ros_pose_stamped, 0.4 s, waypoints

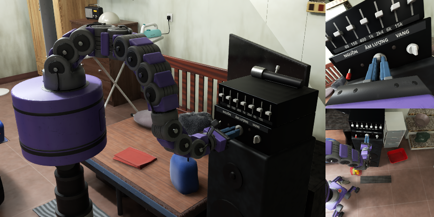R 672 -143 980, 88 48 0, 47 -86 -18, 11. Camera 271 -1369 1593, 9 92 -37, 99 -11 -2
pose: {position: {x: 0.6724, y: -0.1429, z: 0.9805}, orientation: {x: -0.697, y: -0.112, z: -0.666, w: 0.239}}
gripper: {position: 0.0109}

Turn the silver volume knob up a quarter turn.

pose: {position: {x: 0.6725, y: -0.1436, z: 0.9802}, orientation: {x: -0.692, y: 0.141, z: -0.537, w: 0.461}}
gripper: {position: 0.0000}
